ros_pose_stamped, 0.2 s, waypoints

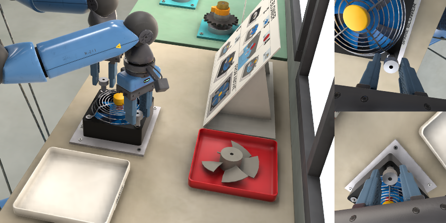R 411 -93 94, 0 0 -100, -69 -72 0, 35. L 315 51 95, 0 0 -100, -99 17 0, 35. Base. Camera 435 -988 746, 4 81 -58, 100 -1 6
right_pose: {position: {x: 0.4107, y: -0.0926, z: 0.0940}, orientation: {x: -0.927, y: 0.375, z: 0.001, w: 0.002}}
right_gripper: {position: 0.0352}
left_pose: {position: {x: 0.3154, y: 0.0514, z: 0.0950}, orientation: {x: -0.646, y: 0.763, z: 0.001, w: 0.001}}
left_gripper: {position: 0.0347}
base: {forward: 0.0000, left: 0.0000, turn_left: 0.000}

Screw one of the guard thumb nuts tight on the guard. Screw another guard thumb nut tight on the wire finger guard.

right_pose: {position: {x: 0.4103, y: -0.0928, z: 0.0946}, orientation: {x: -0.928, y: 0.372, z: 0.001, w: 0.002}}
right_gripper: {position: 0.0002}
left_pose: {position: {x: 0.3145, y: 0.0513, z: 0.0954}, orientation: {x: -0.648, y: 0.762, z: 0.002, w: 0.001}}
left_gripper: {position: 0.0000}
base: {forward: -0.0004, left: 0.0003, turn_left: 0.000}
